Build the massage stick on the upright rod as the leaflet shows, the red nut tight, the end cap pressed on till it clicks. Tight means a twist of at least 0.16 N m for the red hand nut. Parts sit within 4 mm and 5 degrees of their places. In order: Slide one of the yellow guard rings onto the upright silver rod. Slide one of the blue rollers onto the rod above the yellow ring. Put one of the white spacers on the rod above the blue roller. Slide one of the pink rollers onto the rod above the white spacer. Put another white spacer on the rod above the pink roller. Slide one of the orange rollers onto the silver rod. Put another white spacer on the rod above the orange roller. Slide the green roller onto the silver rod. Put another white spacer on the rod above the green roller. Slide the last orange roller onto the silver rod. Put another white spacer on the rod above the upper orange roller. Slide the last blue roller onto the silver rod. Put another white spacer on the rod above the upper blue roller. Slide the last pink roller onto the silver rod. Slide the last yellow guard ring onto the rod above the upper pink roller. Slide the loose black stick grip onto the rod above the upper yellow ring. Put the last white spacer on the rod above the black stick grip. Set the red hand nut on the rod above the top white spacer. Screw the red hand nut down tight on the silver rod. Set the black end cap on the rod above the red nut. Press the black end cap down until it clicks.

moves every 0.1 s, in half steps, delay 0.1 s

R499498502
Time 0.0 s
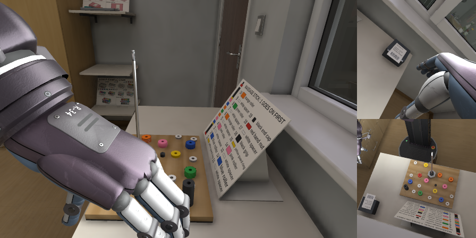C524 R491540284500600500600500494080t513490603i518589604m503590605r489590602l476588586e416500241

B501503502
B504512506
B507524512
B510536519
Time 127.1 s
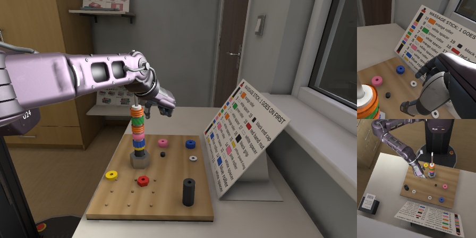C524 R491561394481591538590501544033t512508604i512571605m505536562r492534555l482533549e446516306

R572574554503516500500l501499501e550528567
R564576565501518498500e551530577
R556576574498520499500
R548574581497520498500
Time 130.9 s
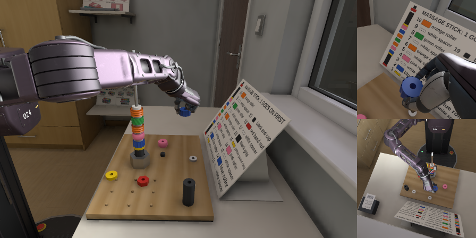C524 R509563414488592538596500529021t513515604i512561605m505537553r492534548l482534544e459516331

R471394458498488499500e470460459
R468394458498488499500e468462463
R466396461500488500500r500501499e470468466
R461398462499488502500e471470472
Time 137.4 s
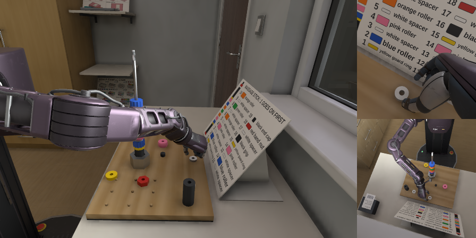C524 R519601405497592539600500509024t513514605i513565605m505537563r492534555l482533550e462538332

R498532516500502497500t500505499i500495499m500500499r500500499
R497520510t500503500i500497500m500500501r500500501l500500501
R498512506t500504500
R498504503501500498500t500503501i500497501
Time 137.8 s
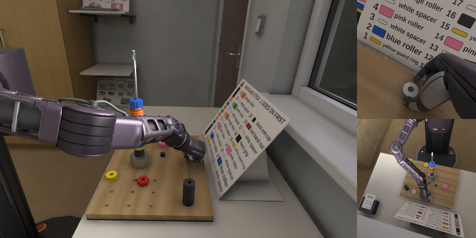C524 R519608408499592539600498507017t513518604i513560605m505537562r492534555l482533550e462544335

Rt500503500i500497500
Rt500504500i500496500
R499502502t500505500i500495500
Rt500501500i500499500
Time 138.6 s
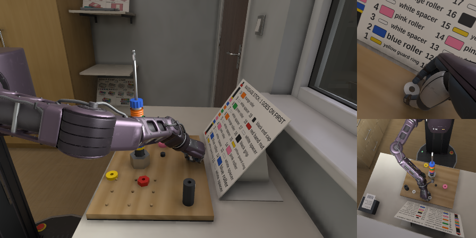C524 R518608408499592539600498507013t513520604i513555605m505537561r492534554l482533549e462544335

R499492502i501495499m500500497r500500498l500500498e502488501
R497474500r500500498l500500498
R492446497500496500500t500507499m500500497r500500498
R484418488498490499500t500505499i500495499m500500499r500501498l500501499
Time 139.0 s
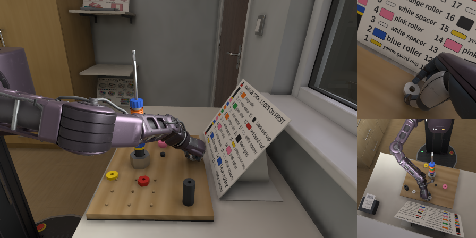C524 R518605408499592539600498507012t513521604i513556605m505537557r492534552l482533547e462542335

R477398484498484499500
R471388482499482502500e483420458
R468384482500480503500i501495499
R466384483500480503500
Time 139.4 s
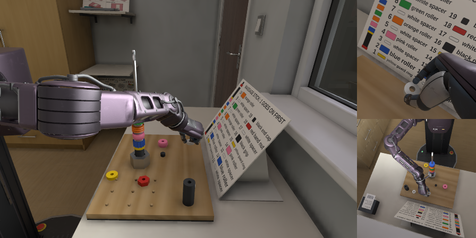C524 R514585405495592539598498517012t513521604i512556605m505537557r492534550l482534546e460530328

R466384483500482503500
R466384486500484503500t500506499i501494499
R464384489502486501500t500507499i501493498e472448473
R461386492503486502500l500501499e473452476
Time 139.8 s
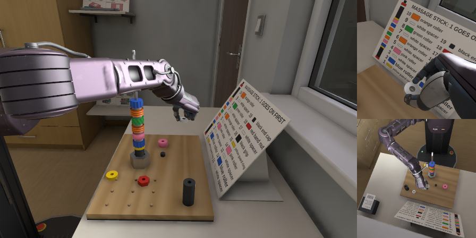C524 R508563401490592538596499529012t512521604i513556605m505537557r492534550l482534546e455518320

R460386494502486504500m500500499e474456482
R459386496500486503500e478460487
R455386498499486502500e479460492
R451390500500486500500e479460495
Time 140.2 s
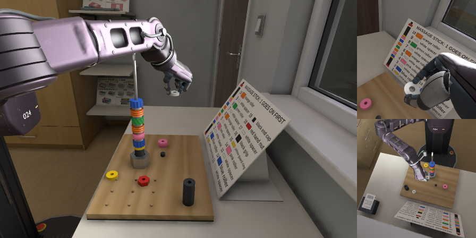C524 R500541400485591538593500537012t512521605i513556605m506537556r492535550l482534545e450509317

R444394500498484499500e476460495
R436398497498484499500t501506499i501495499
R427410492497488500500t501505499i500496499m500500501
R422426489497490500500l500499501
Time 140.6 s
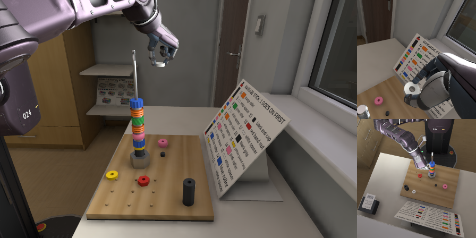C524 R489520399482592536589500546012t512521605i513556605m506537556r492535550l482534545e446501315

R430446488t500506499i500495499
R446466489i501494499
R466482493i501495499
Rt500505499
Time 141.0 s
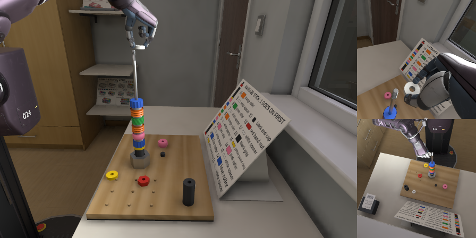C524 R476511396481592534587500549012t512522605i513556605m506537556r492535550l482534546e441497312

R494498501
Rr500500501
hold
R497500505
R490500517
R482502532498498499500e500484514
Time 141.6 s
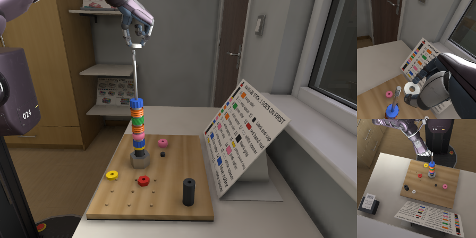C524 R475510396480592534587500549012t512522605i513556605m506537556r492535551l482533546e440497311

R482506532
R488514521
R493518510
R496526502
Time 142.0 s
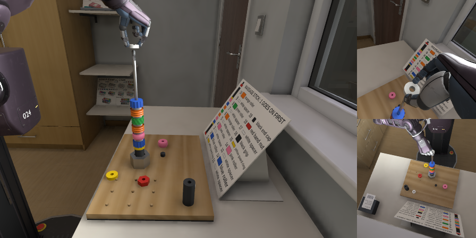C524 R472511401480592533587500550012t512522605i513556605m506537556r492535551l482533546e440495314

R499546502
R499570502
R499596502
R499608502e508540479
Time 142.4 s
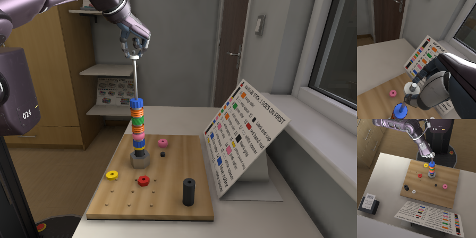C524 R472520401481592533587500550012t512522605i513556605m506537556r492535551l482533546e441498312

R499610502e509538484
R499598502e509534487
R496578502
R497554500t500504499i500496499
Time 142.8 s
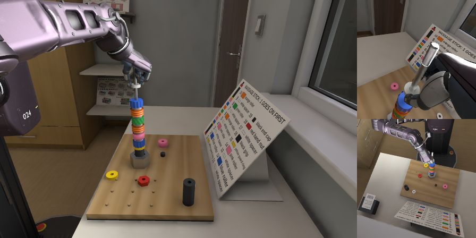C524 R472541401480592533587500550012t512522605i513556605m506537556r492535551l482533546e443506309

R499530502t500501500i500499500
R499512502t500499500i500501500
Rt500497500i500503500
Rt500495500i500505500
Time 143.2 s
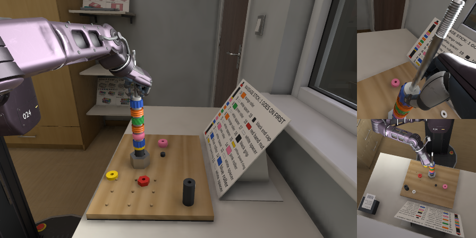C524 R472548401480592534587500550013t512521605i513557605m506537557r492535551l482533546e444509308

R499500502t500494500i500506500m500500502r500500502l500500501
Rt500496500m500500504
Rm500500505r500500503l500500502
R501498498
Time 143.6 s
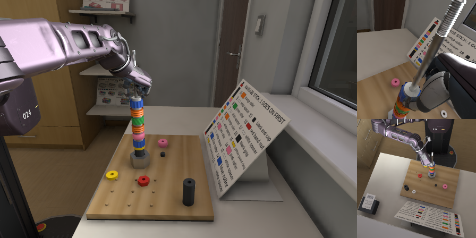C524 R472549401480592533587500550022t512515605i513563605m506537558r492534552l482533547e444509308

R509492484
R522486469t501493500i500507500r500499502l501499502
R539490459502496501500
R556504466502488501500l500500501
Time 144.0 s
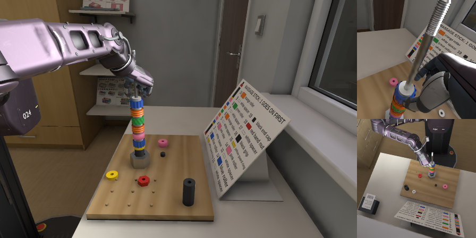C524 R474547398480592533587500550024t512514605i513565605m506537562r492534554l482533548e443510306

R575530491502480501500t500497500m500500501l500500501
R581554523500474500500i500501500
R577570550500470500500e560540564
R566578566501470498500e562544578
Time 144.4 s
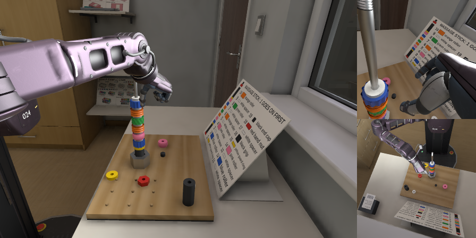C524 R487552395475592532580501560033t513508605i513571605m506537562r492533556l482533550e447516308

R553580577501474498500e559552586
R542584583501476498500e553554591
R529584587501478498500
R515586586500480497500
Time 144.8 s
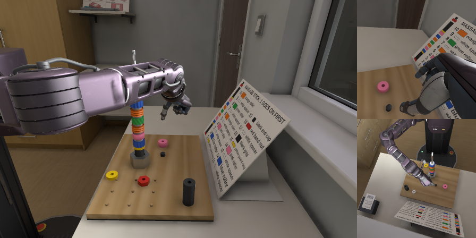C524 R499568408469591527567501574033t513508605i513571605m506537563r492533556l482533550e459526324

R499590585500482497500
R483592579500482497500
R467590560500482497500
R460580543500484497500e503542534
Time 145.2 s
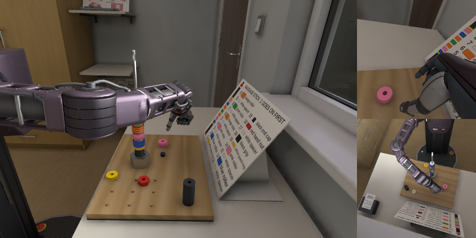C524 R500585424467591523557500582033t513508605i513571605m506537563r492533556l482533550e464537341

R464560526500490497500
R474540516
R485522507
hold
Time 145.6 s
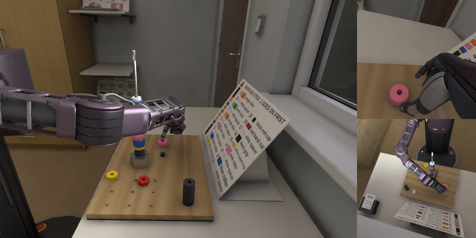C524 R494598430466592520550500586033t513508605i513571605m506537563r492533556l482533550e464544345

hold
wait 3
R497496500
hold
hold
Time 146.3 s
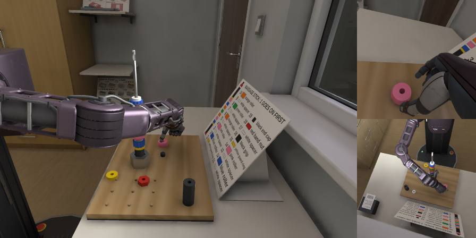C524 R493599430466592520551500586033t513508605i513571605m506537563r492533556l482533550e464545345

hold
R491516506t500501500i500499500
R485534511t500505500i500494500m500500499r500500499l500500499
R482540512t500502500i500498500m499500500r499500500l501500500
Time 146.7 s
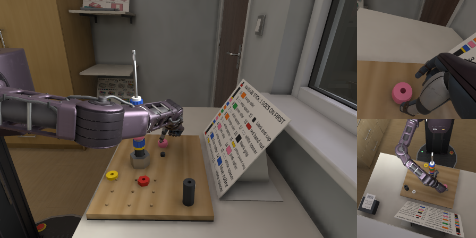C524 R492601431466592520551500586033t513508605i513570605m506537563r492533556l482533550e464545345

R486534510t500504500i500496500m500500499r500500499l500500499
R491522506t500503500i500495500m500499500r500501500l500500501
R495512504t500504500m501500500
R496504502t500504500i500494500m500500501
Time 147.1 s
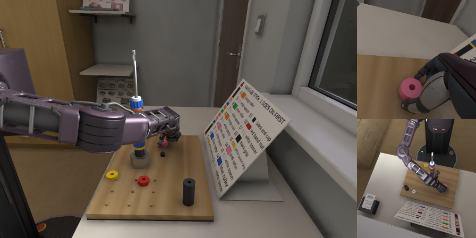C524 R490607432466592520551500586026t513512605i513565606m505536562r492534555l482533550e464549347

Rt500504500i500494500
Rt500500499i500499500
Rt500505499i501495499m500500499l500500499
Rt500510499i501491498m500500497r500500498l501500498
R499490502t500513498i501488497
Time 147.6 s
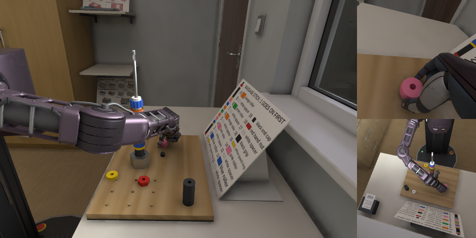C524 R490607432466592520551500586023t513513604i513562606m505537563r492534555l482533551e464549347

R499472502t501512498m500500497r500500498l501500498
R500444503498500499500t501513498i501487497m500500497r500500498l501500498
R505416503498502499500r500500498e507442497
R510396503498506496500m500500497r500500498l500500498
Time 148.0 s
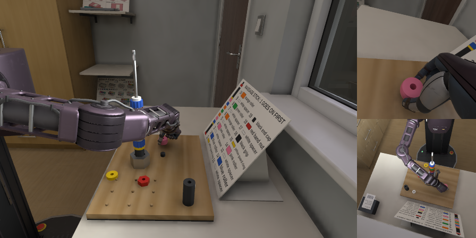C524 R490602432466592520551500586021t513515604i512561605m505537559r492534553l483533548e464546346

R517384500496512495500
R517382493496516495500m500500497r500500498l500500498
R515382486498516496500e491418481
R509384477498516499500
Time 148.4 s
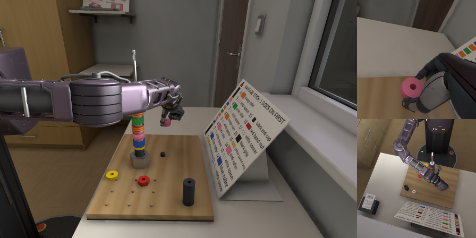C524 R494581432470593520557500582021t513515605i512560605m505537556r492534551l483533546e464531344

R505382472498516499500m500501498r500500498l500501498
R502382470498514499500
R499382467500514500500
R495384465500514500500r499501499l500501499e475438473
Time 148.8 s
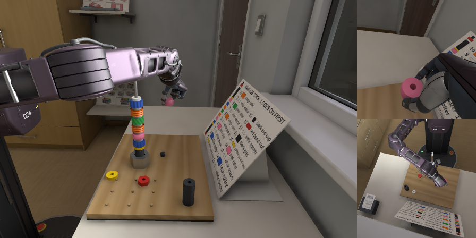C524 R495558427474594522565500576022t513515605i512560605m505537553r492534549l482533544e461517339

R492386463500514500500e472438473
R491386461502514501500e471442475
R487388459500514503500e468448475
R482388456500514503500r500501499l500501499e466450476
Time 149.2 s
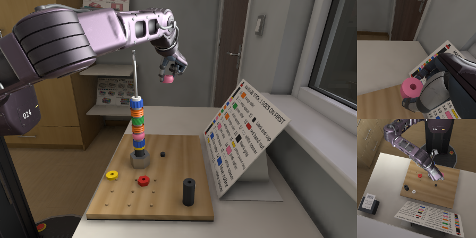C524 R495536419476594525572500569022t513515605i512560605m505538553r491535548l482534543e456505334

R477390452502516501500
R468400448502516501500
R456414442502518501500
R442442440503518502500
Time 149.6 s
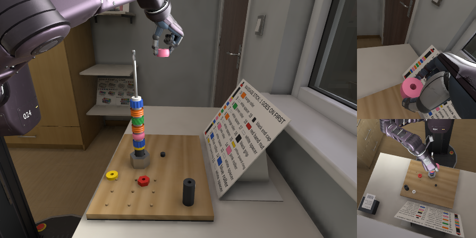C524 R491515410478593529579500561022t513515605i512560605m505538553r491536547l482535542e449496328

R434476441503518502500e449488427
R436502448500514503500
R452512461500508503500
R473510476
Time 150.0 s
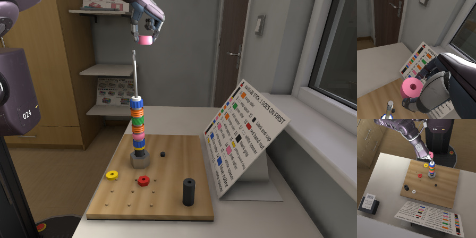C524 R479508398480592533586500551022t513515605i512560605m505538553r491536547l482535542e440493315

R490504490500502500500
hold
R498500503
hold
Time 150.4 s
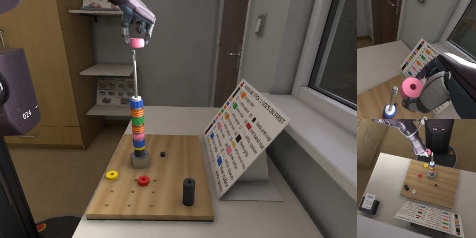C524 R476509395481592534587500549022t513515605i512560605m505538553r491536547l482535542e438495311

R497500505
R490500517
R480500532
R477506535
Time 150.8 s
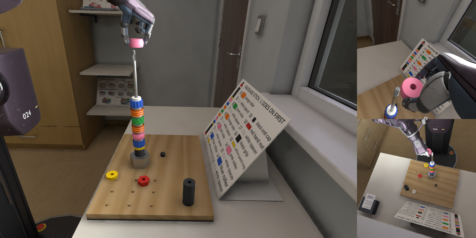C524 R475509396481592534587500550022t513515605i512560605m505538553r491536547l482535542e438494312

R482512529
R491516516
R497520508
R499538502e500510490
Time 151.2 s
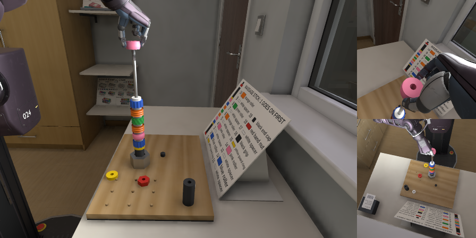C524 R472512401481592534587500550022t513515605i512560605m505538553r491536547l482535542e439493314

R499558502e502518484
R497584500e507528480
R499604502t500513498e511536481
R499612502e513540482
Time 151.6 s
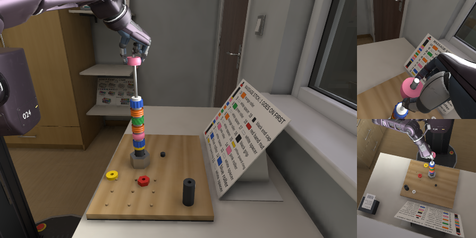C524 R472525401481592534587500550022t513515605i512560605m505538553r491536547l482535542e439496311

R499602502e514536488
R497578500
R496556502t500510498i502490498
R498532503t500503500i501497500
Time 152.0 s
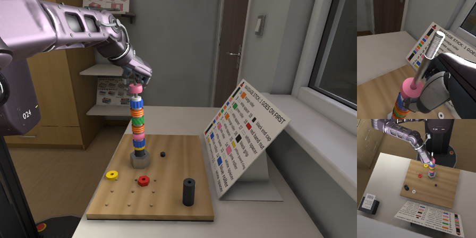C524 R472543401480592534587500550022t512515604i512560605m505538553r491536547l482535542e442503309

R499514502t500499500i500501500
Rt500497500i499503500
Rt500495500i499505500
Rt501493500i500508500m500499504r500500503l500499503
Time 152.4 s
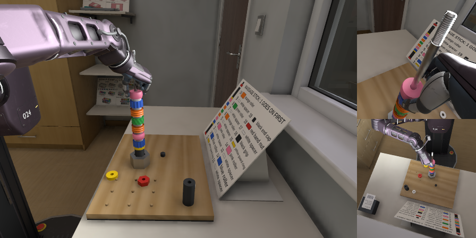C524 R472546401481592534587500550025t512512605i512563605m505538553r491536547l482535542e443505309

Rt501497500m500499506r500499503l500499502
Ri501504500m500499507r500498506l501498505
R502496494m500500505r500500504l500499502
R509490480m500500504r500500503l501498503
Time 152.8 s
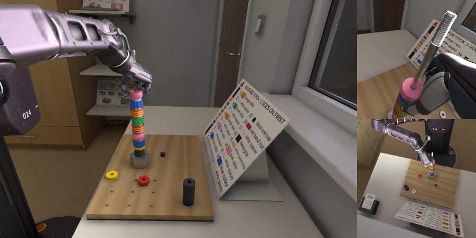C524 R472546401481592534587500550032t513508605i512570605m505536559r492534551l482534546e443505309

R517492463500498500500t500501500i500499500r500500502l500499502
R519504445500496500500r500500502l501499502
R509532438500492500500
R493564441500490500500r500500501l500500501
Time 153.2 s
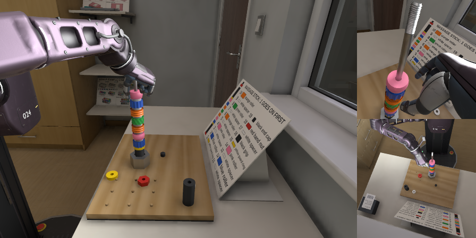C524 R476546392480592534586500551031t513509605i512569605m505536562r492534554l482532548e440508304

R477590449500488500500e469554451
R464602460500486500500r500499501
R458604473502486501500l500501501
R455606480500486503500
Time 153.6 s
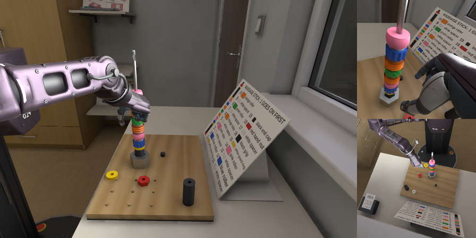C524 R471563383477592532581500558031t513509605i512569605m505536562r492534555l482532549e435519294

R452606488499486502500
R449604496498486499500
R450602501498486499500e501534496
R454594502498486499500
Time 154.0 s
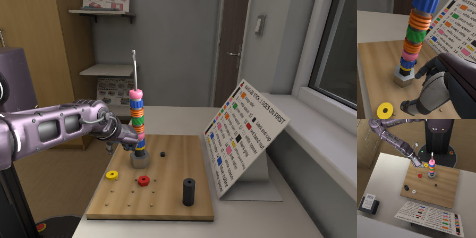C524 R462584380474592530575500566031t513509605i512569605m505536562r492534556l482533550e432529291

R463580503498490499500
R473558503498494499500
R485534504500496500500
hold
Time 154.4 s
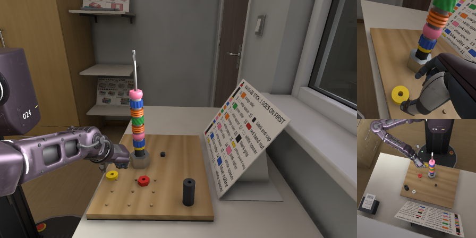C524 R455598380473592528571500570031t513509605i512569605m505536562r492534556l482533550e433535291

R498504503
R499500502
hold
hold
hold
R500500503
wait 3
R497518508t500503500i500497500
